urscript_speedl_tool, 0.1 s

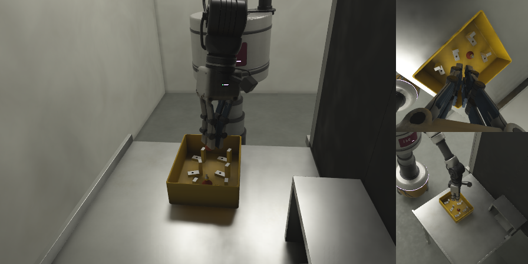R 14 335 553, -14 98 -17, -88 -20 -43, 7. Camera 433, -3 50 87, 100 6 0

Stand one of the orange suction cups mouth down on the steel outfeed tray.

speedl(in_tool([-0.005, 0.010, -0.023, 0.00, 0.00, 0.00]), a=5)
rq_move(241)
